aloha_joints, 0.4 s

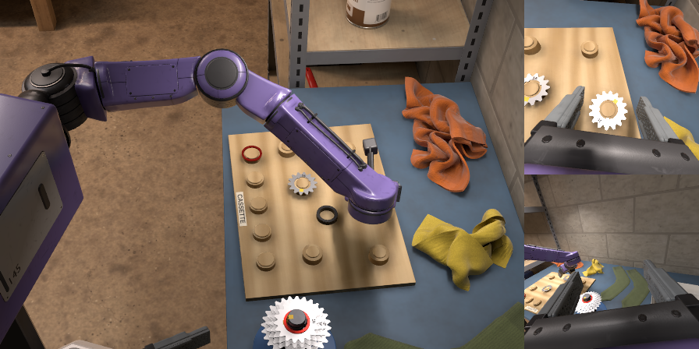R joints 132 88 56 136 -108 -11 -156, 506 -168 355, 73 68 -7, 69 -72 9, 94. L joints 97 27 52 57 40 110 90, 625 418 75, -6 72 -69, 100 8 0, 81. Torso joints 767. Base. Camera 673 -536 1210, -18 62 -76, 96 28 0
[1.691, 0.476, 0.914, 0.989, 0.701, 1.919, 1.563, 0.86, 2.298, 1.540, 0.976, 2.369, -1.886, -0.189, -2.717, 1.00, 0.767, 0.000, 0.000, 0.000]

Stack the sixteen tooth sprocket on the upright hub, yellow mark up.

[1.658, 0.452, 0.918, 0.933, 0.710, 1.916, 1.565, 0.86, 2.297, 1.539, 0.975, 2.368, -1.885, -0.187, -2.720, 1.00, 0.767, 0.000, 0.000, 0.000]
